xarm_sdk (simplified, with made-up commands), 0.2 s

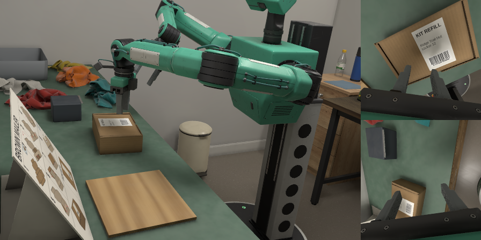R 522 -178 1003, 49 0 -87, -83 -30 -47, 80. L 644 40 954, 0 0 -100, -59 -81 0, 40. Base. Camera 899 1267 1395, -34 -87 -35, -94 33 8
right.set_servo_cartesian([521.9, -178.5, 1002.8, -151.5, -8.7, -74.8])
right.set_gripper_position(616)
left.set_servo_cartesian([643.7, 40.4, 953.6, -180.0, -0.1, -35.9])
left.set_gripper_position(309)
base.move(0.0, 0.0, 0.0)

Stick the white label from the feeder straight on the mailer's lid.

right.set_servo_cartesian([522.4, -178.2, 1002.1, -151.6, -8.6, -74.8])
left.set_servo_cartesian([662.9, 79.8, 971.6, -179.9, 0.1, -36.0])
left.set_gripper_position(463)
